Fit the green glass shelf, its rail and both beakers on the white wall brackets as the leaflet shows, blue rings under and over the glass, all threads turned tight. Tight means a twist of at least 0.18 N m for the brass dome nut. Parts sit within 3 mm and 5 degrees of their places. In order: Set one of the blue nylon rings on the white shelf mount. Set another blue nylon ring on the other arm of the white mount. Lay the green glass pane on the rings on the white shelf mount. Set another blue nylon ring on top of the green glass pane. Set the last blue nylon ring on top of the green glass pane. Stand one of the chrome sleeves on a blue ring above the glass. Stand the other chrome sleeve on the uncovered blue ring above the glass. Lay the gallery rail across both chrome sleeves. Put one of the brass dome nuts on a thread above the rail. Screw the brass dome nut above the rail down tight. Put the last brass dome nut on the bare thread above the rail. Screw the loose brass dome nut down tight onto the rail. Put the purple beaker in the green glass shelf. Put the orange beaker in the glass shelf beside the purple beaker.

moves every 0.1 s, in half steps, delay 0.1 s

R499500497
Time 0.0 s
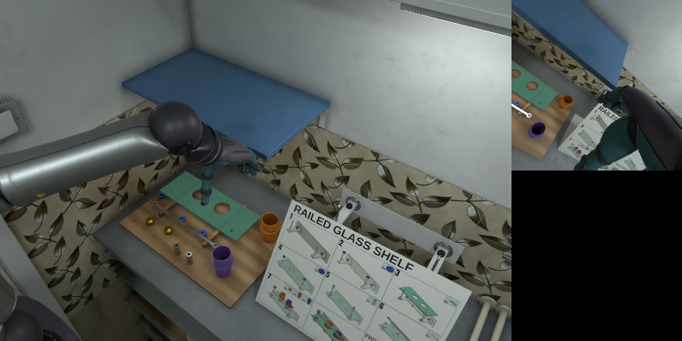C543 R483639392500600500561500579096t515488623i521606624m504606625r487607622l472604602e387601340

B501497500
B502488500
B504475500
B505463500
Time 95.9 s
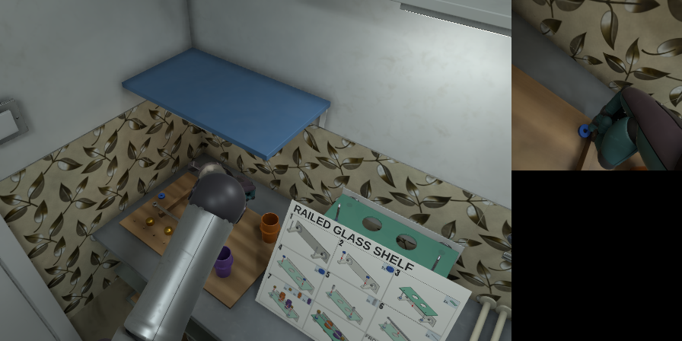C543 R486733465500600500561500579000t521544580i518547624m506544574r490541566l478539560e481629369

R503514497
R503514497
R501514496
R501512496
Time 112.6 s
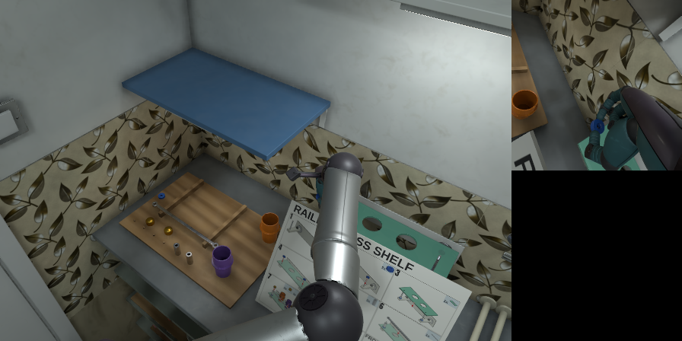C543 R544690428500600500506500600009t517530606i518563608m506545563r490543555l478542551e522632317

R598426409500546500500e480450440
R592432415500550500500e476454452
R588438420500552500500
R581446428500552500500
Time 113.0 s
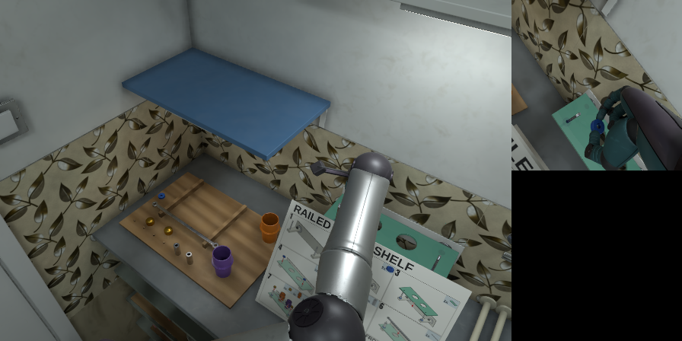C543 R559679415500600500530500595009t517530606i518563608m506545563r490543555l478542551e519624307

R575452434500552500500
R568460441500552500500
R565466446500552500500
R561470449500554500500
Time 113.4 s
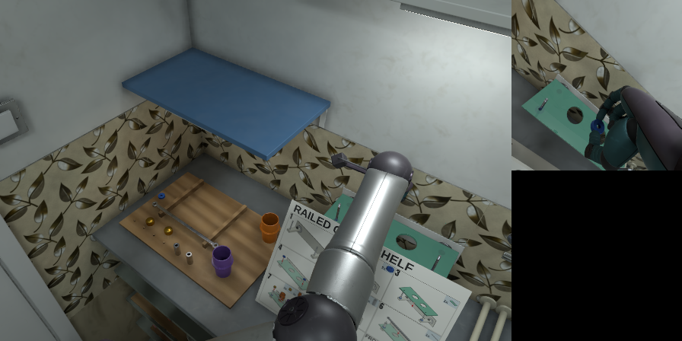C543 R571672405500600500555500584009t517530606i518563608m506545563r490543555l478542551e514617303

R558474452498554499500e479472512
R555478455498554499500e482478515
R552482458499552497500
R551488462501552498500
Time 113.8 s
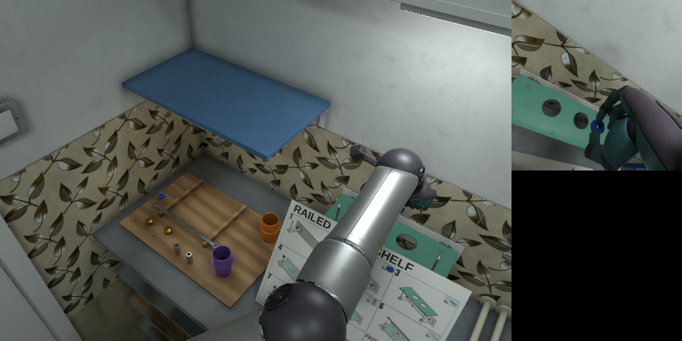C543 R580669398499600500576500565009t517530606i518563608m506545563r490543555l478542551e510613304

R546490465501550498500
R532492475500538500500
hold
R507496492
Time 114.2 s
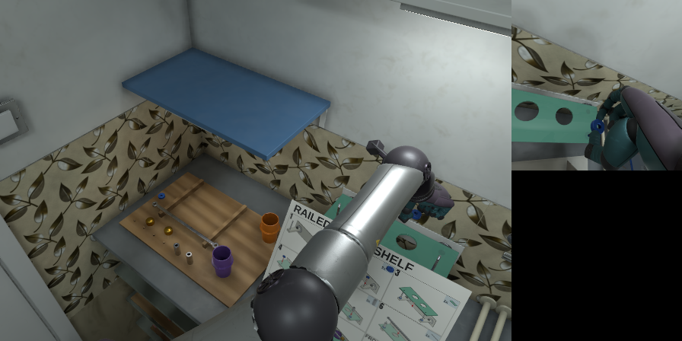C543 R587668393500600500590500544009t517530606i518563608m506545563r490543555l478542551e508610308

hold
hold
hold
R510500491501516498500
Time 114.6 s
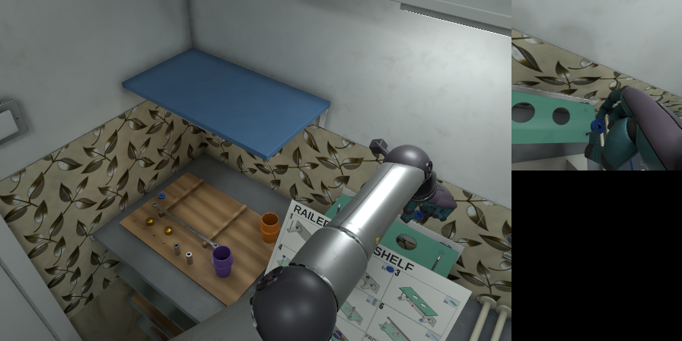C543 R587667392500600500591500542009t517530606i518563608m506545563r490543555l478542551e508610309

R520502484501530498500
R531504477500544500500
R535506476500550500500
R538510475500552500500
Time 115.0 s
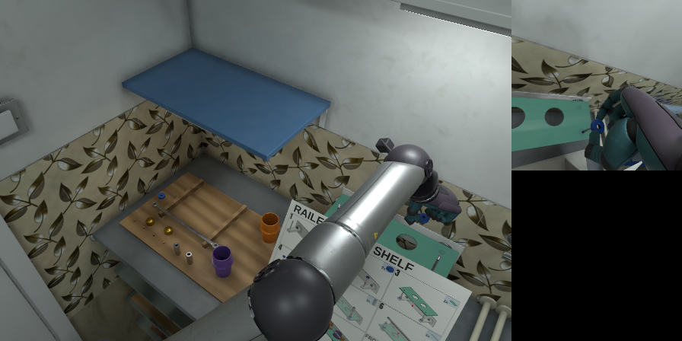C543 R591668390500600500596500528009t517530606i518563608m506545563r490543555l478542551e507610311

R537516477498552499500
R537520479498552499500e514530547
R534526480498552499500
R534534480501554498500
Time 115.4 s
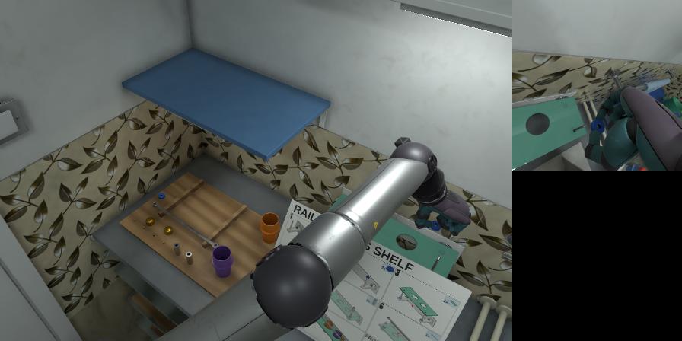C543 R597671387500600500600500501009t517530606i518563608m506545563r490543555l478542551e508612318

R532546481501554498500
R529566484501550498500
R525584487498546499500t501503499
R518582491498532499500
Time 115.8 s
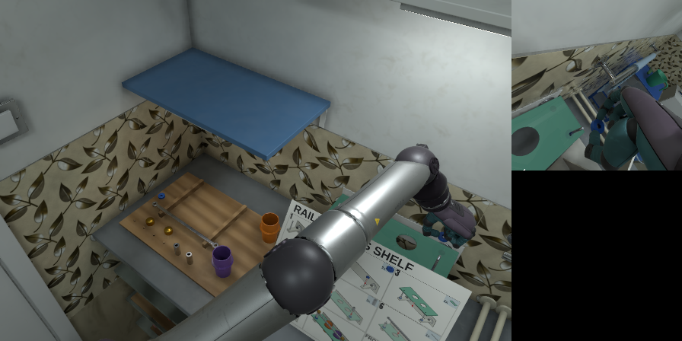C543 R602678384500600501596500473009t517530606i518563608m506545563r490543555l478542551e511618325

R510568495
R501542496500508500500
hold
hold
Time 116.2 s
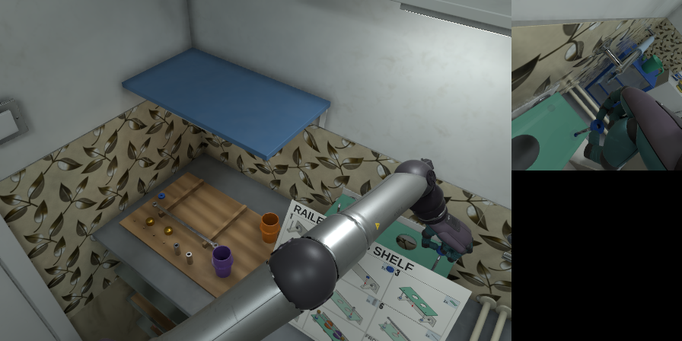C543 R604689383500600500593500463009t518530607i518563608m506545563r490543555l478542551e513624330

R498502499
hold
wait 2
R501500498
R501504496
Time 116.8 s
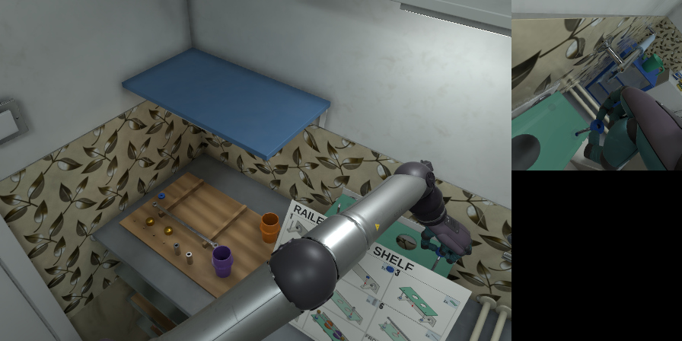C543 R604689383500600500593500463009t518530607i518563608m506545563r490543555l478542551e514625330

R501508496
R501510498
R499510497
R498510499
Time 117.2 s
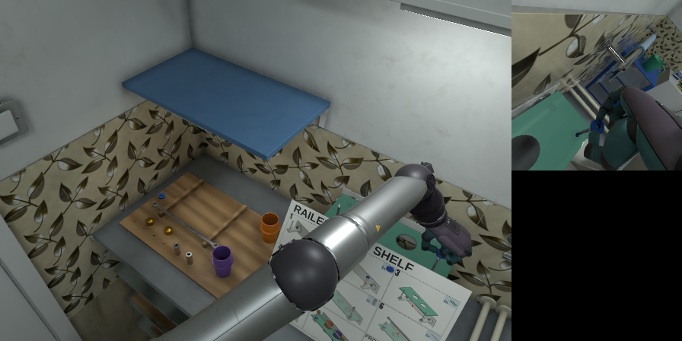C543 R604691383500600500593500463009t518530607i518563608m506545563r490543555l478542551e514625330

R498510499
R498512499
R498512499
R496510499
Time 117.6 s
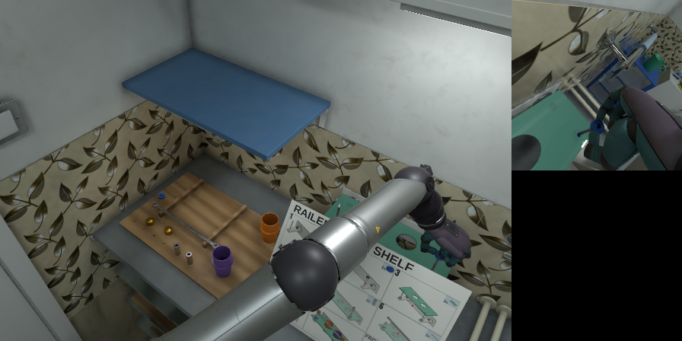C543 R605693383500600500593500463009t518530607i518563608m506545563r490543555l478542551e514626330

R497508497e505508497
Re505506497
hold
hold
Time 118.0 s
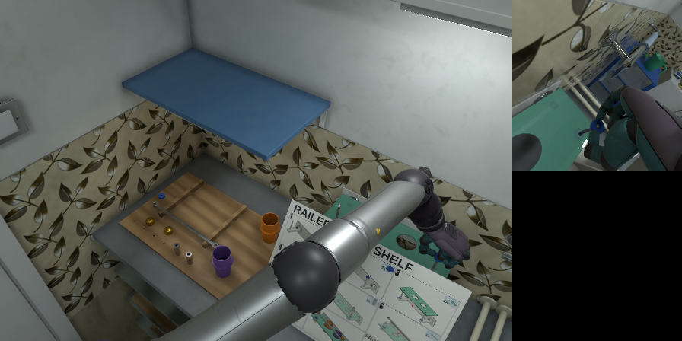C543 R604694383500600500593500463009t518530607i518563608m506545563r490543555l478542551e515626330

R498498499
hold
R498500499
R498508499
R498520499
R498538499
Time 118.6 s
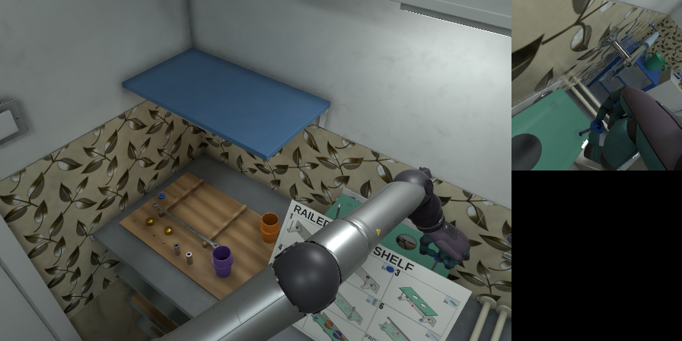C543 R605695383500600500593500463009t518530607i518563608m506545563r490543555l478542551e515627330

R498552499
R498558499
R498556499
R498546499t500502499r500500501
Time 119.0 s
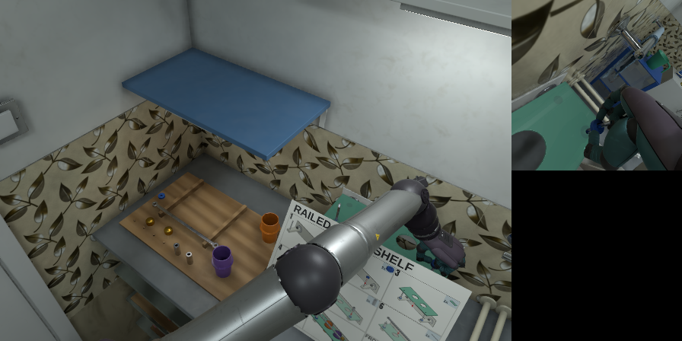C543 R605702383500600500593500462009t518530607i518563608m506545563r490543555l478542551e516629330

R498534499t499502499m500500501l500500501
Ri500496498m500500502r500499502l501500502
hold
Ri501496498m500500502
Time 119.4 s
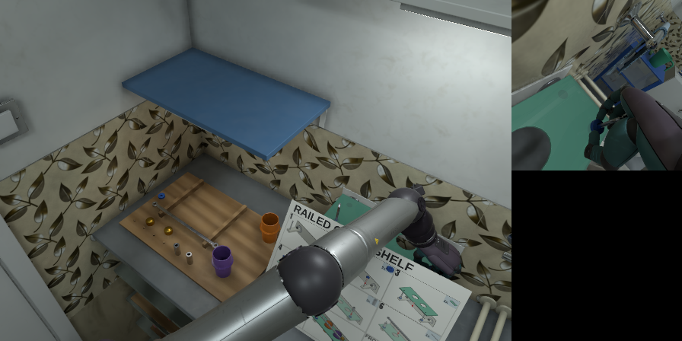C543 R605707383500600500593500463009t518530607i518563608m506545564r490543557l478541552e517631331

hold
Ri501495498
Rt500503498m500500499r500500499l500500499
Rt500502499i500496498
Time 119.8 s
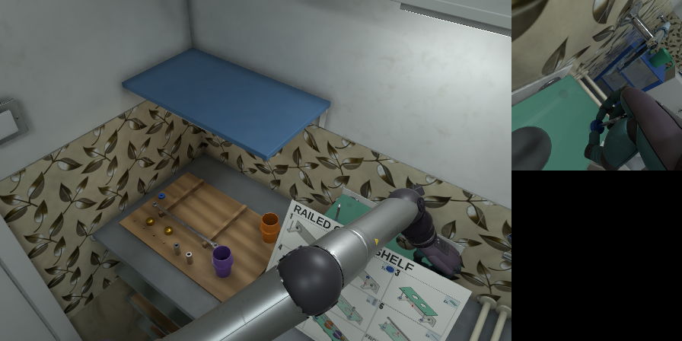C543 R604708383500600500593500463009t518530607i518563608m506545565r490542558l479542552e517631331

Rt500501499i500499499m501500500l500500499
Rt500499500i500501500m500500501r500500501l500500501
Rt500496501i500503500r500500501
Rt500494501i500505500
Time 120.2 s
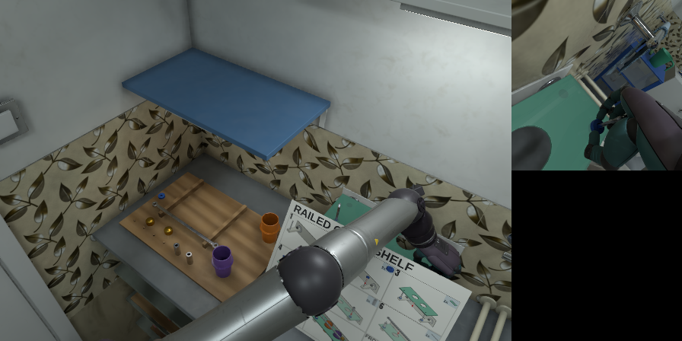C543 R604708383500600500593500463010t518529607i518564608m506545564r490542557l478541552e517631331

Rt499494501i499506500m500501504r500498503l501498502
Rt499497499m500501506r500498504l500499503
Rt499500499m500501507r500498504l500500503
Rt500501499m500498508r500499503l500500503
